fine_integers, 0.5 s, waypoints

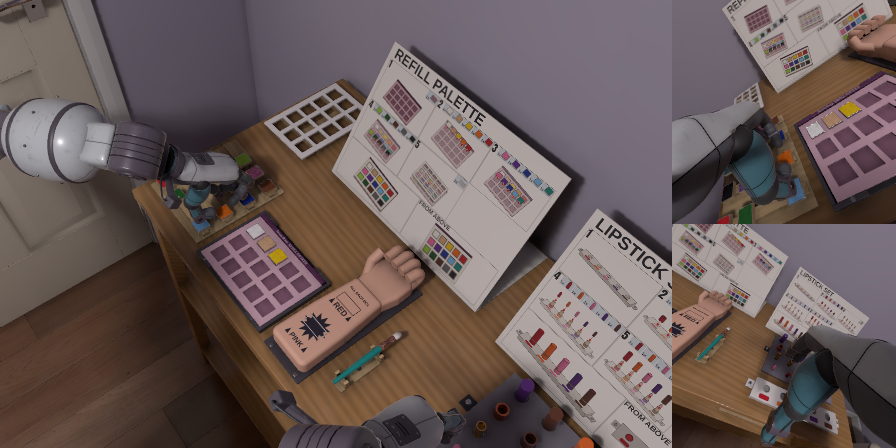R 626 -298 182, 0 0 -100, 100 0 0, 119, tips 21 -14 152, 30 130 154, 6 130 155. L 665 304 30, -1 -1 -100, -100 -8 1, 16, tips 24 -33 134, 25 -84 135, 9 -54 93. Camera 402 -493 1083, 33 49 -81, 83 -55 0
62583,-29831,18159,22213,22214,11,11900,2126,-1354,15192,2996,12955,15362,573,13023,15453,66506,30370,2969,22980,-21272,18,1641,2428,-3252,13351,2540,-8435,13511,886,-5431,9297

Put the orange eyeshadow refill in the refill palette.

62597,-29852,18141,22208,22210,2,11900,2125,-1353,15192,2996,12954,15362,572,13023,15453,66503,30448,1625,23005,-21266,3,1693,2436,-3262,13351,2509,-8447,13514,888,-5433,9311
